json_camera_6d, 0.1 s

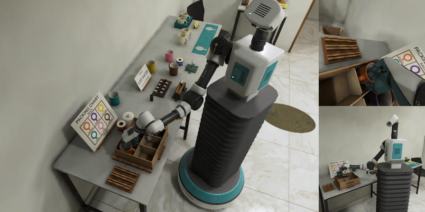R -165 228 1333, 0 63 78, -95 24 -19, 13, tips 15 29 125, 24 58 124, 4 55 121, -10 40 66, -21 39 60. Base. Camera 1227, 1 -68 -73
{"arm": {"position": [-0.165, 0.228, 1.333], "rotation": [0.303, 0.743, -0.597, -0.953, 0.237, -0.190], "gripper": 0.013, "thumb": [0.015, 0.029, 0.125], "index": [0.024, 0.058, 0.124], "middle": [0.004, 0.055, 0.121], "ring": [-0.010, 0.040, 0.066], "little": [-0.021, 0.039, 0.060]}, "base": [0.000, 0.000, 0.000]}

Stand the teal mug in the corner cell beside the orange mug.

{"arm": {"position": [-0.168, 0.195, 1.314], "rotation": [0.295, 0.744, -0.599, -0.956, 0.231, -0.183], "gripper": 0.018, "thumb": [0.015, 0.030, 0.124], "index": [0.024, 0.062, 0.125], "middle": [0.005, 0.062, 0.124], "ring": [-0.010, 0.040, 0.066], "little": [-0.021, 0.039, 0.060]}, "base": [0.000, 0.000, 0.000]}
